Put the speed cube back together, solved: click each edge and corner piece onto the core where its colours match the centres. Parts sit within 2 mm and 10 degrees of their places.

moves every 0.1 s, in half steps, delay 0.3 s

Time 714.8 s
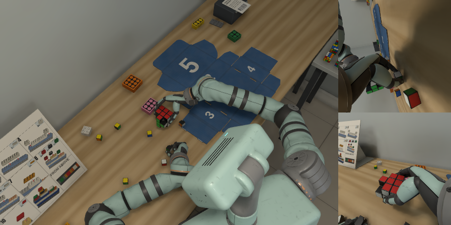C558 R489779417457571444421500561050t512509604i520571605m505572605e595757403 L496797393441567546439500421009t513476604i513446605m506463553e443769319

R509510482 L478442492492506484500m500500505e462466500
R516522469t505543485i498476496m500478494 L452440495484506471500m500500505e435450483
R517522463 L435442499484496461500e432448473
R515518467 L428448500484482459500m500500503e442456470
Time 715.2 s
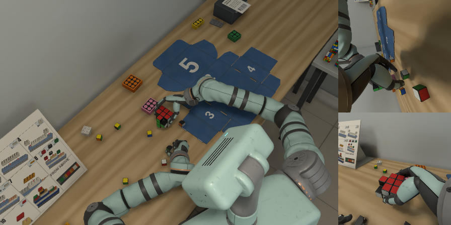C558 R489779417457571444421500561050t512509604i520571605m505572605e596757403 L496790392444569545438501422017t513481604i513440605m506464557e442768320

R509512480 L433454500487468462500
R505504491 L443462503489460468500
L457472501493464475500
L473480499496474483500
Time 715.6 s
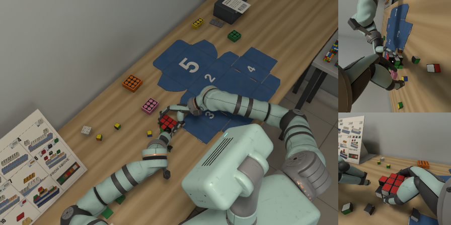C558 R493785410457571444421500561050t512509604i519571605m506572605e601760400 L482779391464587533445509417018t513482604i513439605m506464562e429758315

L486490499499486493500
hold
hold
L502496499500500500500
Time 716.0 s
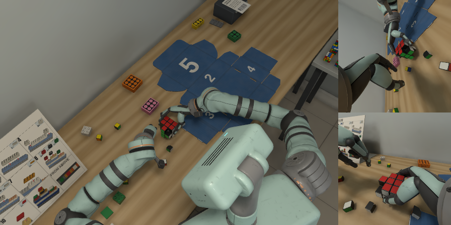C558 R493785410457571444421500561050t512509604i519571605m506572605e601761399 L474775391474594521468512406018t513482604i513439605m506463562e425755312

hold
R500498497
R501506492
R502516483502500499500
R504520473
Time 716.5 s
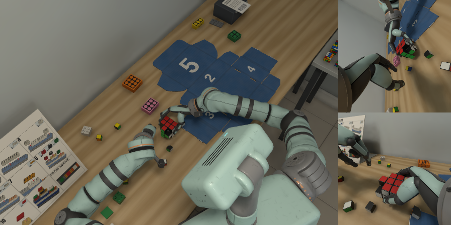C558 R493785410457571444421500561050t512509604i519571605m506572605e601761399 L474775392474594521469512406018t513482604i513439605m506463562e425755312

R503522466
R503514466
R504506473
R503500482504500499500
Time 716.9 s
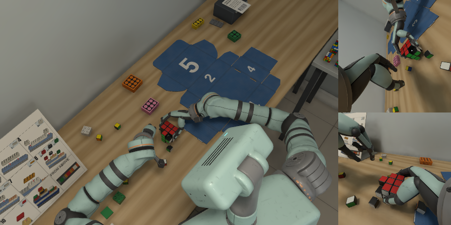C558 R494790406457572445421500561050t512509604i519571605m506572605e602763398 L474775392474594521469512406018t513482604i513439605m506463562e425755312

R502496483511500501500
R503490482525500503500
R502482477541498506500
R503480475549500506500
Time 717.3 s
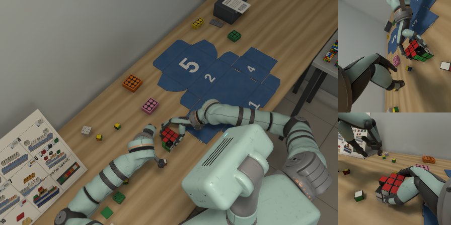C558 R494792401457573447421498561050t512509604i519571605m506572605e604765396 L474775392474594521469512406018t513482604i513439605m506463562e425755312

R504482471553502505500e504540463
R503484469556502506500e501548453
R503488469556502506500
R503492469553504505500
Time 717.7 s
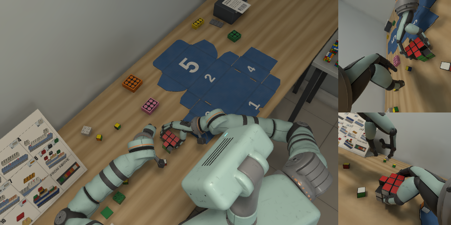C558 R495789397454584472421476557050t512509604i519571605m506572605e606768392 L474775392474594521469512406018t513482604i513439605m506463562e425755312

R503496469549506504500
R502502477538504500500
R500508484524502498500
R502516490512502498500
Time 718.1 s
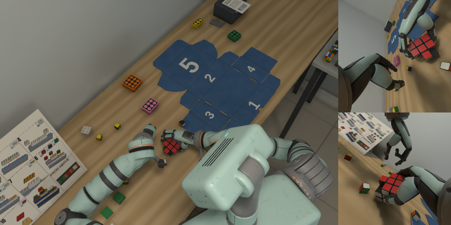C558 R495787392450586509424452544050t512509604i519572605m506572605e607779381 L474775392474594521469512406018t513482604i513439605m506463562e425755312

R503522495502502499500t505544484m499477494 L502498499
R502526499t505544483i499473495m499475494
R501526502497502497500t505547480i498470495m499472493
R501526502t506546479i498469494m499470492
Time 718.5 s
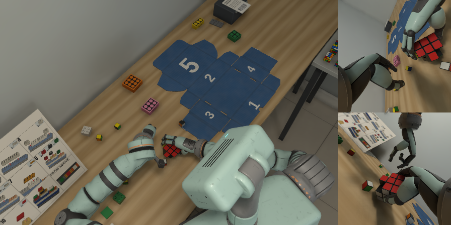C558 R496787389450583524426444537050t513511604i519573605m506573605e606784373 L474774391474594521469512406018t513482604i513439605m506463562e425755312

Ri498468494
R498522501t506545479
R497516503
R497508503
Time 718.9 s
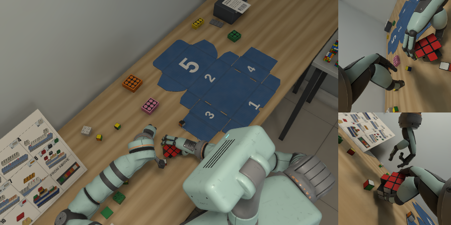C558 R496788389449583525427444538050t512514604i520577605m505577605e607785372 L474775391474594521469512406018t513482604i513439605m506463562e426755312

R495498504493498495500
R494484512481496495500
R495472519468496495500 L500496497499500498500
R496460524462496495500i498470495m499472492e486452568 L506500492495504491500
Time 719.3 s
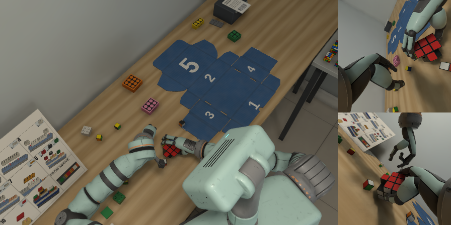C558 R496788389451584524426445539050t512514604i520576605m505576605e606785372 L474775391474594521469512406018t513482604i513439605m506463562e426755312

R500456528466496489500t505545481i498472496m499473493 L511506488490510482500
R502458532487498477500t505543482i498473496m500474493 L516514482483510470500
R502464534513496469500t504542483i498474496m500475493 L519520476478504461500
R502468534529494463500 L519520476479490458500
